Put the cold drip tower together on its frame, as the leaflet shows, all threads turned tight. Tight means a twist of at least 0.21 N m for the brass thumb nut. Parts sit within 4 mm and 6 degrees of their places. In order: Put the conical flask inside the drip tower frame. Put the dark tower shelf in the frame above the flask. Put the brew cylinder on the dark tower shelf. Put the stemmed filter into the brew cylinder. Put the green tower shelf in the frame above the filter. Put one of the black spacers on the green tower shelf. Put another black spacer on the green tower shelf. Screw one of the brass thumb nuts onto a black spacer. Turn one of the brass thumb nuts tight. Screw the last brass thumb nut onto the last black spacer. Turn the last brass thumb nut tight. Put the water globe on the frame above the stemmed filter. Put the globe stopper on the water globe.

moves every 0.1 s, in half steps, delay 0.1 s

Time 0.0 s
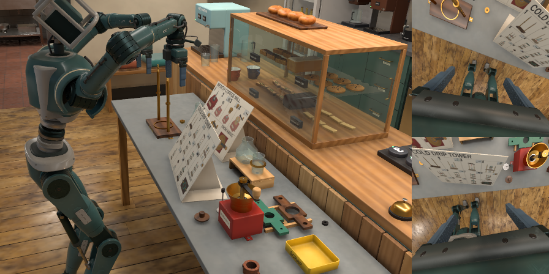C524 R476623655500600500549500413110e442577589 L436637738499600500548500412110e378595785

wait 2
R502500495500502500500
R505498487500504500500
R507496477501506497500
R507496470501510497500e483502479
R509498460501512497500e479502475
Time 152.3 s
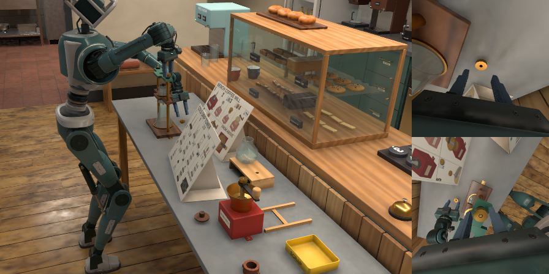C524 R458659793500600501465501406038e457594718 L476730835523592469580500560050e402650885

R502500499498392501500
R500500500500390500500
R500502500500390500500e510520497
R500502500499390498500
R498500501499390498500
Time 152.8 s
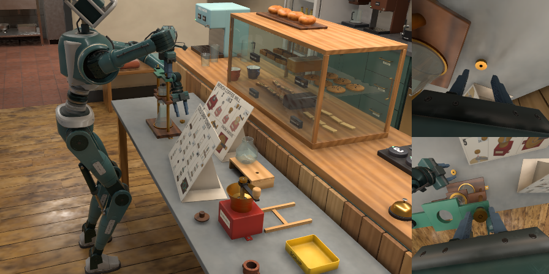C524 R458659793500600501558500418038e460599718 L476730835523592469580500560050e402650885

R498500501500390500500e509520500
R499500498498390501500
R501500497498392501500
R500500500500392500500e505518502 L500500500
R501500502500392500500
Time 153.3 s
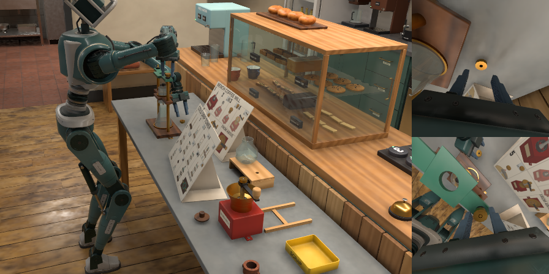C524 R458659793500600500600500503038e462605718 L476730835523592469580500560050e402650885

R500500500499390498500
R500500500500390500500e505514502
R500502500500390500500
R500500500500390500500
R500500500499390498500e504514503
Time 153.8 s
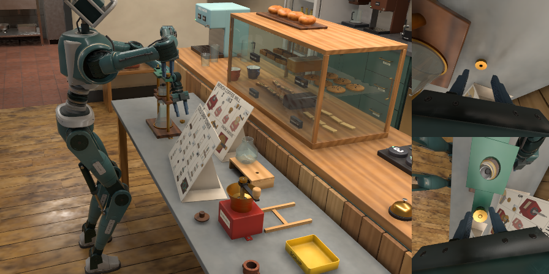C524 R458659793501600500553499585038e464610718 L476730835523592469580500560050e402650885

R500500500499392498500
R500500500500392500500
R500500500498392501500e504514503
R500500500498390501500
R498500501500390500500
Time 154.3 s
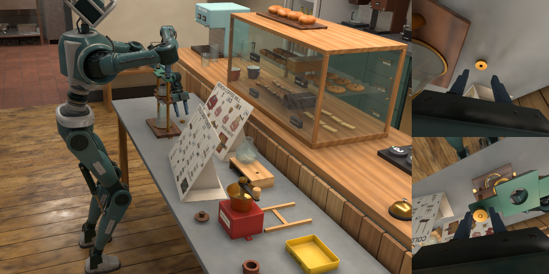C524 R458659793501600500459500591038e465613719 L476730835523592469580500560050e402650885

R500502500500390500500e503512501
R502502499500414500500
R500500500500456500500
hold
hold
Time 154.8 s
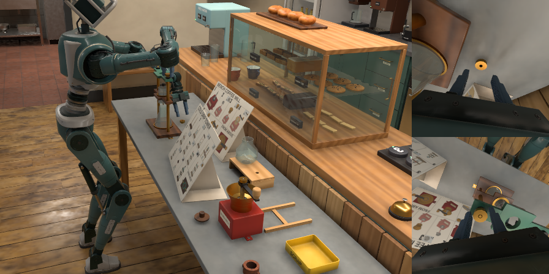C524 R458659793501600501415500553038e465615719 L476730835523592469580500560050e402650885

R500500500500500500479
hold
hold
hold
R500500500500524500500
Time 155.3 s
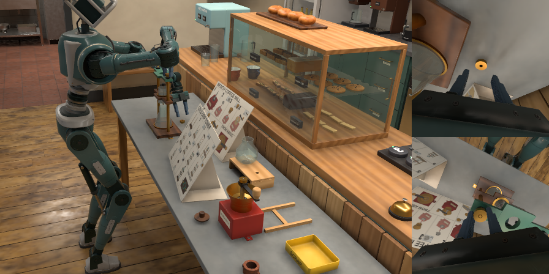C524 R458659793501600501415500553027e465615719 L476730835523592469580500560050e402650885

R500500500500566500500
R500500500500598500500e497486499
R500500500500608500500
R500500500502610499500
R500500500502610499500e495482498
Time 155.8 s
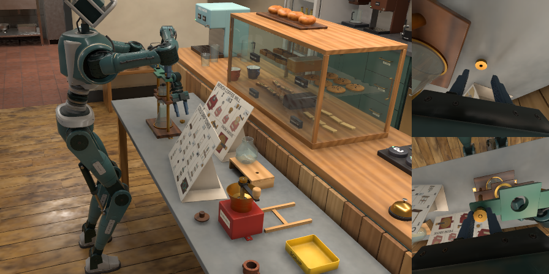C524 R458659793501600500478500597027e465613719 L476730835523592469580500560050e402650885

R500500500502610499500
R500500500502610499500
R500500500502610499500e496484500
R500500500502610499500
R500500500502610499500e494480496
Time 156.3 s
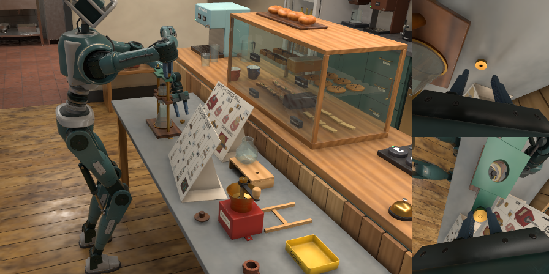C524 R458660793500600500569500572027e463609719 L476730835523592469580500560050e402650885

R500500500502610499500
R500500500502610499500
R500500500502610499500e493480499
R500500500502610499500
R501500502502610499500
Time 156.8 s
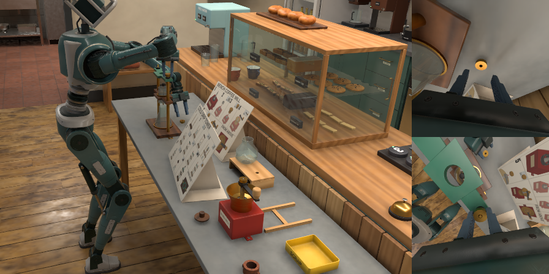C524 R458660793500600500598500482027e462604718 L476730835523592469580500560050e402650885

R501500502501610497500e492480502
R501500502501608497500
R501500502502608499500e490476498
R501500502502610499500
R501500502502610499500
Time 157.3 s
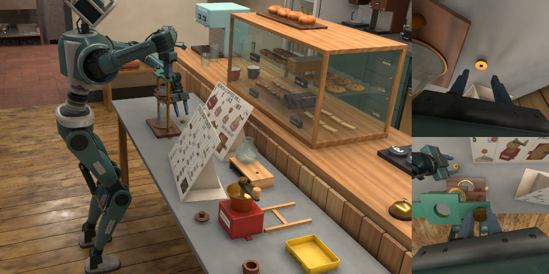C524 R458660793500600500539501408027e460599718 L476730835523592469580500560050e402650885

R501500502502610499500e489478501
R501498502502610499500
R501498502502610499500e486472503
R501498502502610499500
R501498502502610499500
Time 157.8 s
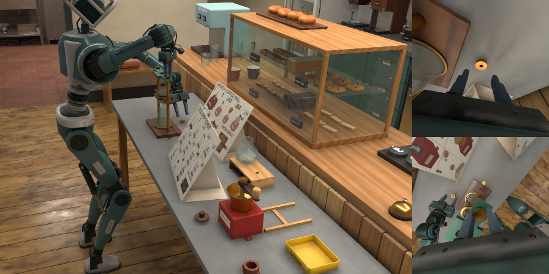C524 R458660793500600501445501416027e457593719 L476730835523592469580500560050e402650885

R501498502502586499500e487478504
R501498502502546499500
hold
hold
R501498502499504498520
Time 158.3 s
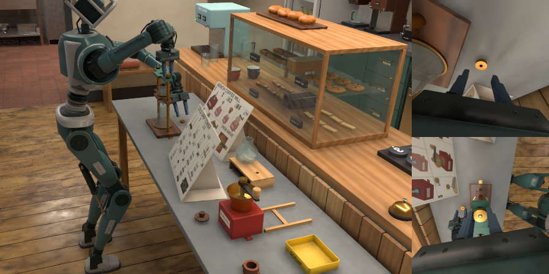C524 R458660793500600501418501442027e455590719 L476730835523592469580500560050e402650885

hold
R500500500500502500500
hold
hold
hold
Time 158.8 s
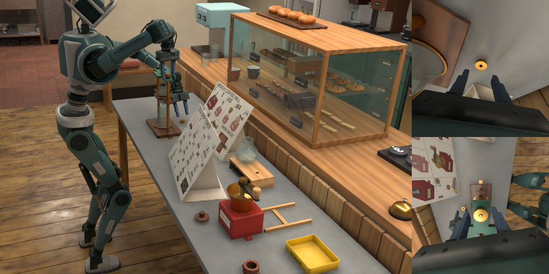C524 R458660793500600501417501444047e455590719 L476730835523592469580500560050e402650885

hold
L502506499500494500500
L501512497499488498500
L500522496499480498500
L501528497499476498500
L503532496500482500500
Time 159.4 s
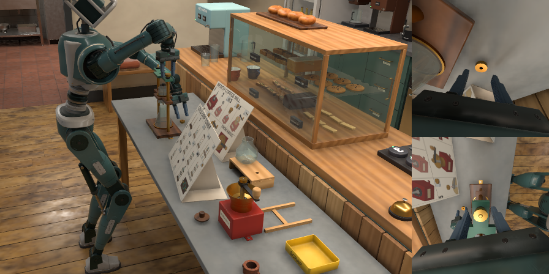C524 R458660793500600501417501444047e455590719 L476734834528592472572500569050e402652884

L502530499500490500500
L500524500500496500500
L500516500
hold
hold
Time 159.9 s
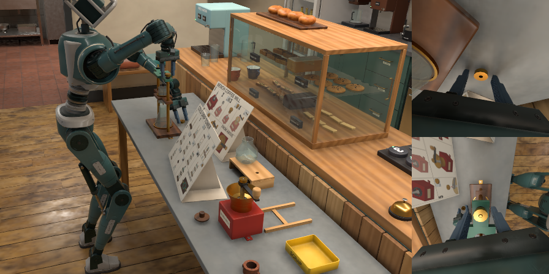C524 R458660793500600501417501444047e455590719 L476740834528592473569500573050e403654882

L500500500
L500500500500500500467
hold
hold
hold
hold
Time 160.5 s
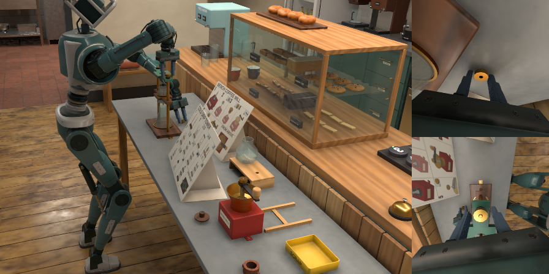C524 R458660793500600501417501444047e455590719 L476739834529592473569500573028e403654882

hold
hold
hold
R500488500 L500482500
R502476499 L501458502
R504458494500498500500 L505428511
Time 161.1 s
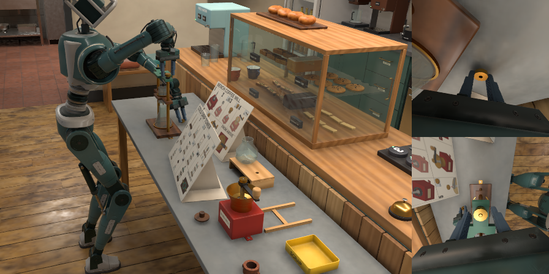C524 R458657793500600501417501444047e455589719 L476736834529592473569500573027e402652884

R510450484500496500500 L508408521
R527466460500490500500 L508394525
R549492436500484500500 L505390524
R560520426498484501500e502528439 L501390520e485438525
R562536432498484501500e503532447 L499390516
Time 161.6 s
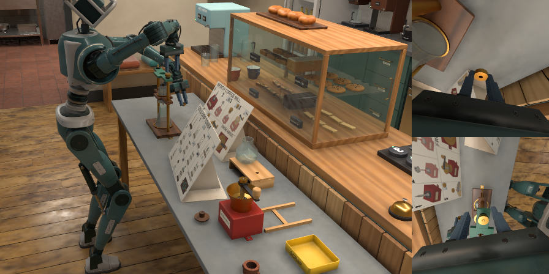C524 R467652782500600501423501436047e454592708 L478709840529592473569500572027e399638891

R558546441498484501500e505536455 L492390515500498500500
R551544449498486501500e504534462 L486390511
R531528467 L479392503
R512510488 L473394500
L462394496498500501500
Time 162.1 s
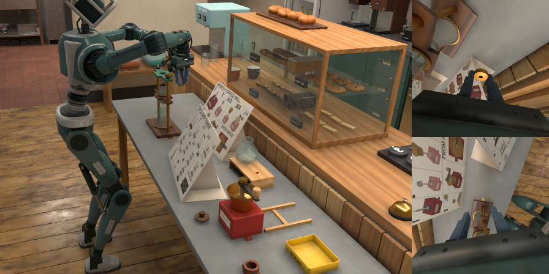C524 R477660771499600500430500429047e454598700 L473681842529592474568499573027e393624896

L456398492
L449402487
L443406483
L437412480e465454510
L430418476
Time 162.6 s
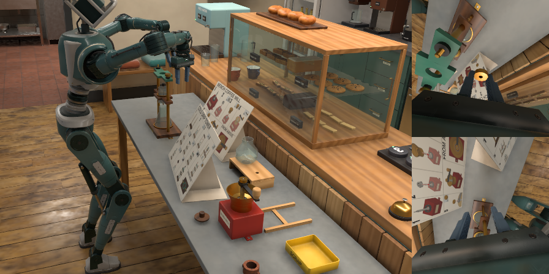C524 R477660771499600500429500429047e454598700 L459656839529592473568500573027e384613900

L423426471
R500500500500498500500 L422442471
L440482478
L464518486
L486524494
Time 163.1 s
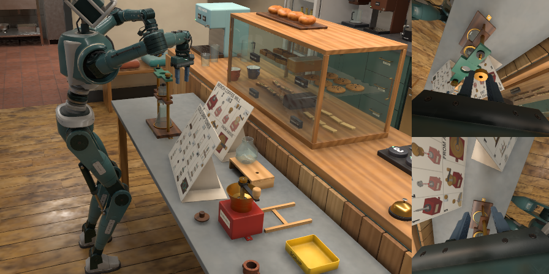C524 R477660771500600500430500428047e454598700 L443646833529592474568499573027e377608903

L497510499498500501500
hold
hold
L502504499
L502510499502500499500
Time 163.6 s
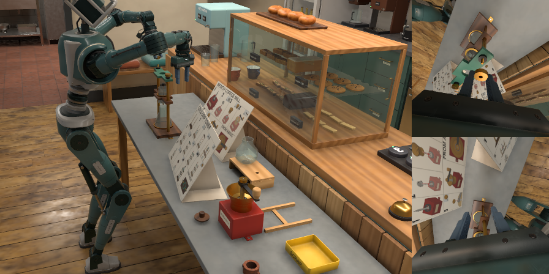C524 R477660771500600500430500429047e454598700 L443648833529592473568500573027e377609903

L502518499
L502522499504500498500
L500524500
L502522499504500498500
L502520499
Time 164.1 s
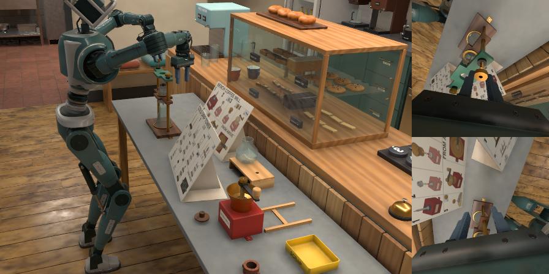C524 R477660771500600500430500429047e454598700 L443653833530592475568498573027e377610903

L500518500e498500501
L498516501
L500518500
L502514499
L500508500
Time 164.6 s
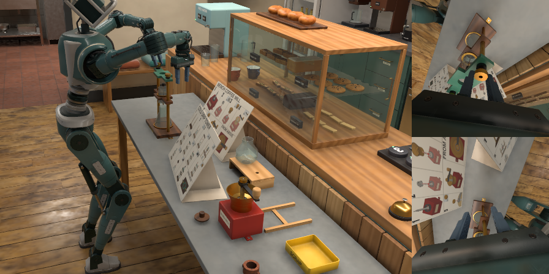C524 R477660772500600500430500429047e454598700 L443657833530592475568497573027e377611903

hold
hold
L502504499500500500517
hold
hold
hold
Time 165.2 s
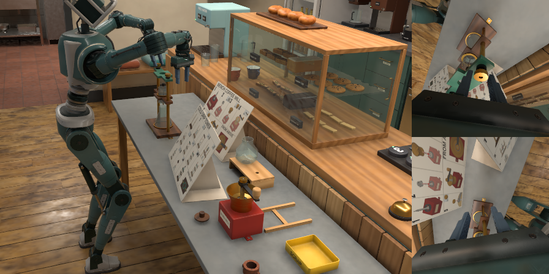C524 R477660771500600500430500429047e454598700 L443658833530592475568497573044e378611903

L498500501503500501500
L498500501506500508500
L498502501512500516500
L498502501518500523500
L496502502522500527500
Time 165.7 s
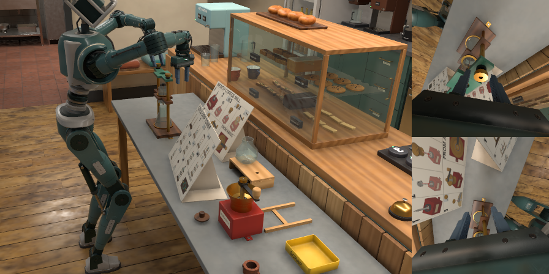C524 R477660771500600500430500429047e454598700 L443658833522596481569498573044e383609900

L497500504523500529500
L497500504521500525500
L496500502517498521500
L496500502509476514500
L500500500504434507500e505480487
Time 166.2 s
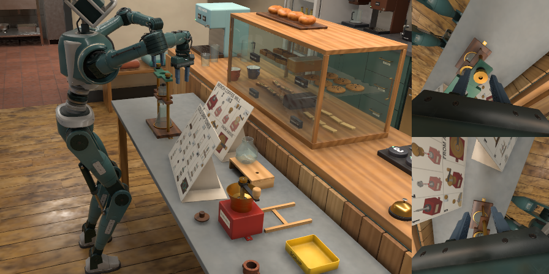C524 R477660771500600500430500429047e454598700 L442658834501600499568501574044e393604891

L500500500501404502500
L500500500500394500500
L500500500499390498500
L500500500500390500500e494474492
L500500500500390500500
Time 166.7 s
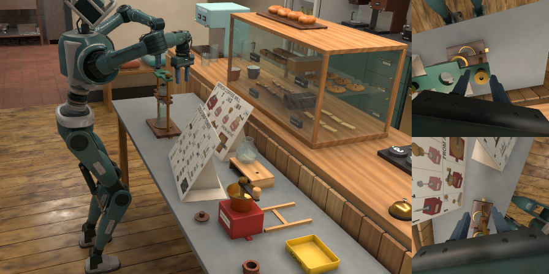C524 R477660771500600500430500429047e454598700 L442658834500600499487501599044e391598889

L500500500500390500500
L500500500500392500500
L500498500500392500500e493472486
L500500500500392500500
L500500500500390500500
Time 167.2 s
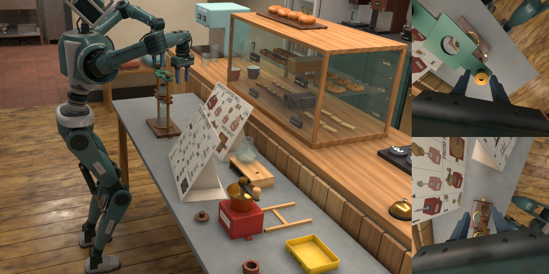C524 R477660771499600500430500429047e454598700 L442658834500600500410500544044e390592887

L500500500500414500500
L500500500500456500500
hold
hold
L499500503
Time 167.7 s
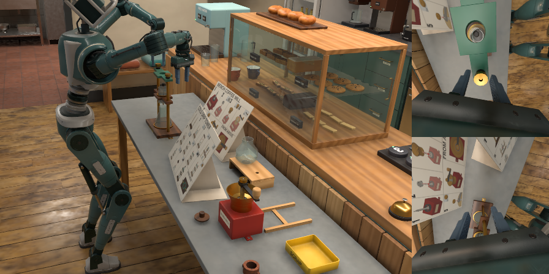C524 R477660771500600500430500429047e454598700 L442658834499600500400499496044e389589885

L499502503500500500473
hold
hold
hold
hold
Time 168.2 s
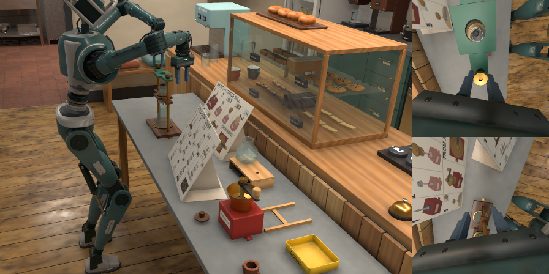C524 R477660771500600500430500429047e454598700 L442659834499600500400499497027e389590886

hold
L503500501500508500500
L503500501500546500500
L503500501500588500500
L502500499500610500500
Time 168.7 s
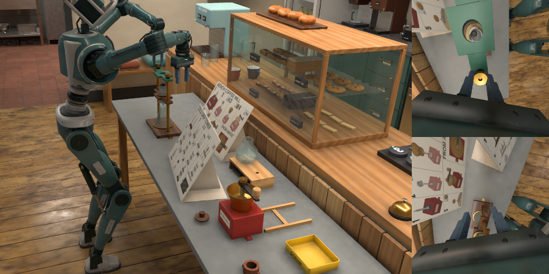C524 R477660771500600500430500429047e454598700 L441659834499600500402499518027e389592887

L502500499500614500500e505522511
L502500499500614500500
L502500499500616500500
L502500499500616500500
L502500499500616500500
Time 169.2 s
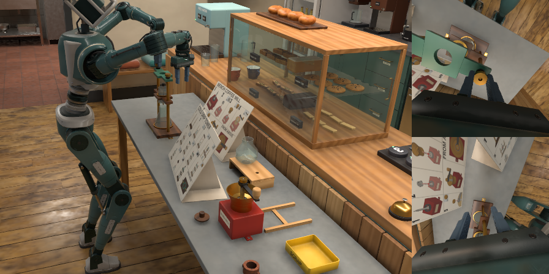C524 R477660771500600500430500429047e454598700 L441659834499600500463500593027e391599890

L502500499500616500500e505518506
L502500499500616500500
L502500499500616500500
L502500499500616500500
L502500499500614500500
